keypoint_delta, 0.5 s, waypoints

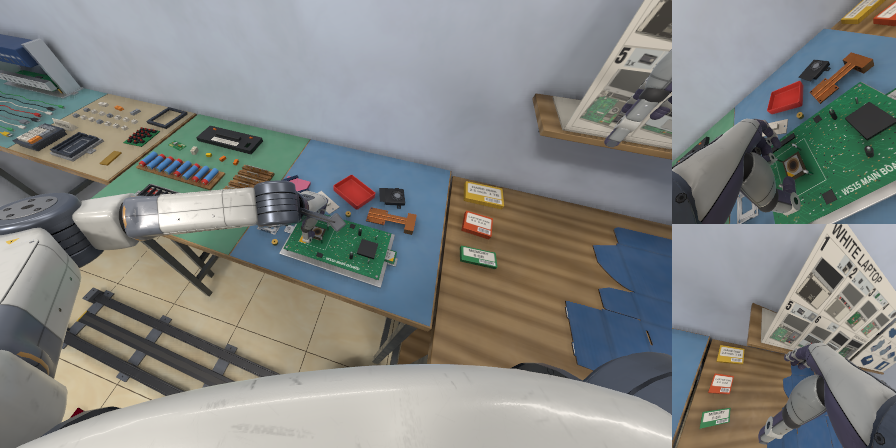R 416 196 325, 0 100 0, 73 0 69, 96, tips 15 -12 123, 21 106 124, 4 106 125, -13 107 122, -28 104 102. L -49 508 361, 0 100 0, -34 0 -94, 29, tips 16 -17 107, 16 -77 108, 6 -44 74, -10 -40 66, -21 -39 60. Base. Head -5 54. Camera 563, 0 81 59, 100 0 0

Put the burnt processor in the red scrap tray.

L499534501499501495503501503t500501500i500500500m500500500r500500500l500500500 B500500500
